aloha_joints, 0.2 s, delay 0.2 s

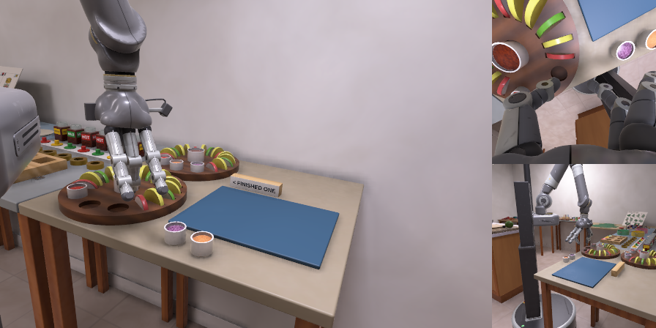R joints 8 25 -32 140 24 26 94, 316 -211 102, -5 -1 -100, -97 -23 5, 50, tips 0 -38 176, 30 122 159, 0 36 178, -30 122 160. Torso joints 870. Base. Camera -326 -196 333, 88 -38 -29, -38 -92 7
[0.141, 0.444, -0.552, 2.444, 0.412, 0.456, 1.643, 0.33, 0.000, -0.038, 0.176, 0.030, 0.122, 0.159, 0.000, 0.036, 0.178, -0.030, 0.122, 0.160, 0.870, 0.000, 0.000, 0.000]

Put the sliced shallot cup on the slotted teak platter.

[0.449, 0.469, -0.558, 2.450, 0.455, 0.433, 1.535, 0.33, 0.000, -0.038, 0.176, 0.030, 0.125, 0.156, 0.000, 0.035, 0.178, -0.030, 0.126, 0.156, 0.870, 0.000, 0.000, 0.000]
